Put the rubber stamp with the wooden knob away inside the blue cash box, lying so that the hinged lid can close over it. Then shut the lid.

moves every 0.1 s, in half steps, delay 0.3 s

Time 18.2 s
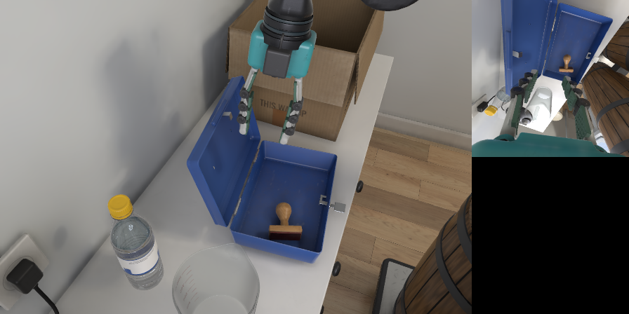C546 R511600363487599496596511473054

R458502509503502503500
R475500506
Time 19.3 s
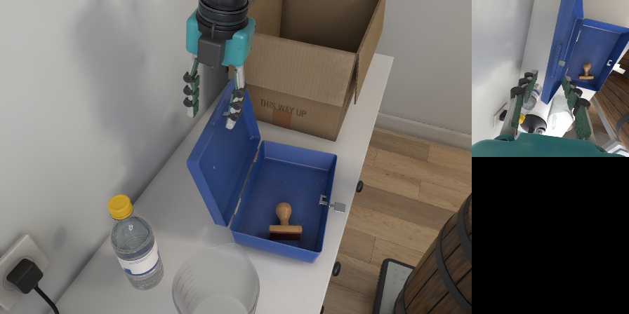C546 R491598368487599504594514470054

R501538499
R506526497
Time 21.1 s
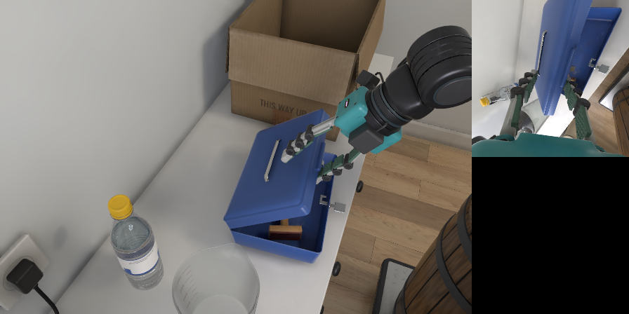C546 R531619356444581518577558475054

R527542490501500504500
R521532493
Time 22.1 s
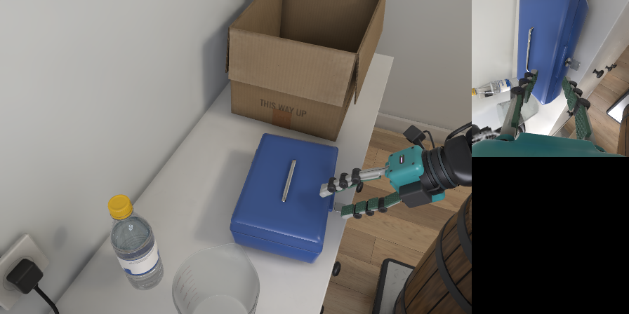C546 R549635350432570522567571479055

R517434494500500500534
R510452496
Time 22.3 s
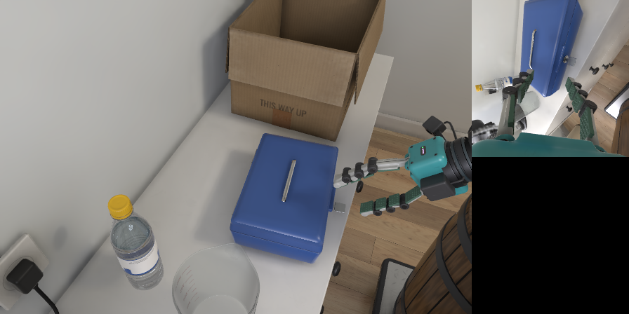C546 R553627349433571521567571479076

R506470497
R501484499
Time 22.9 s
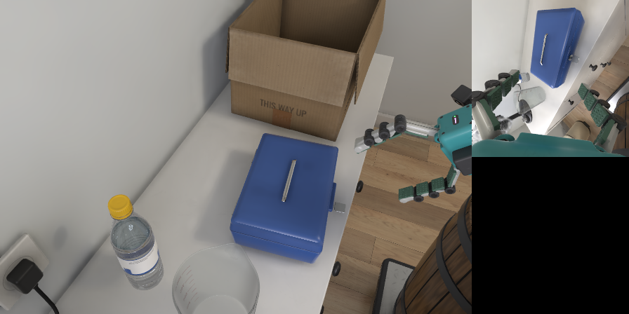C546 R557614348433571521568570479116

hold
hold
hold
R499500499
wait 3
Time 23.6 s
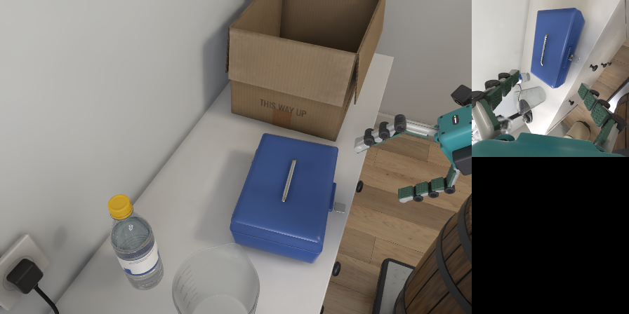C546 R557614348433571521568571479116

hold
hold
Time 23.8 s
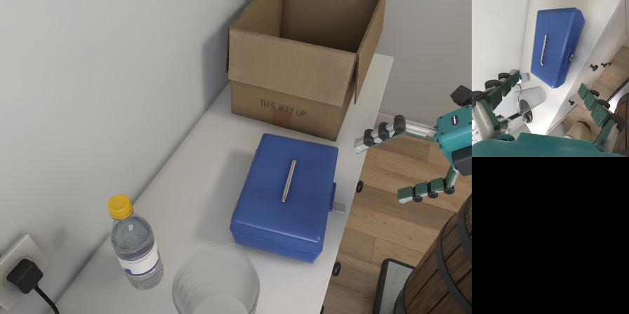C546 R557614348433571521567571479116

hold
hold
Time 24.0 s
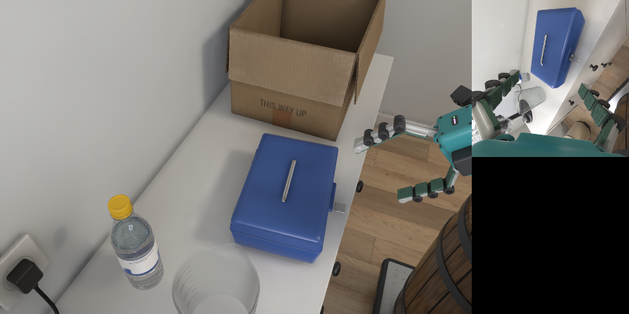C546 R557614348433571521567571479116

hold
hold
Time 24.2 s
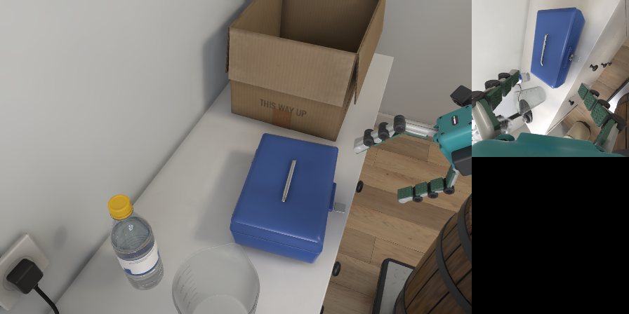C546 R557614348433571521568571479116

hold
hold
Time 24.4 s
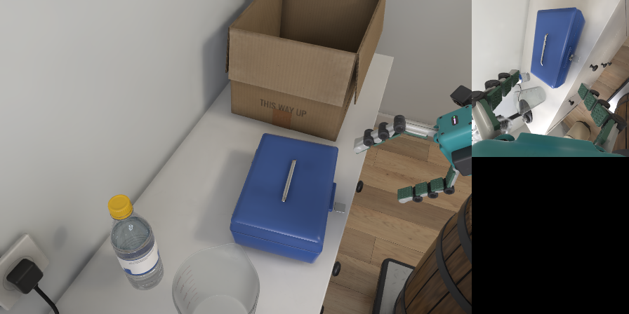C546 R557614348433571521568571479116

hold
hold
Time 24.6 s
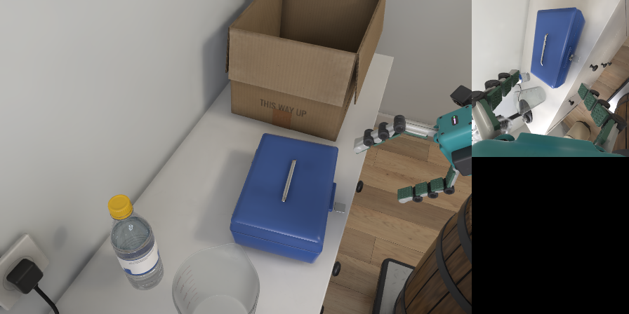C546 R557614348433571521568571479116

done
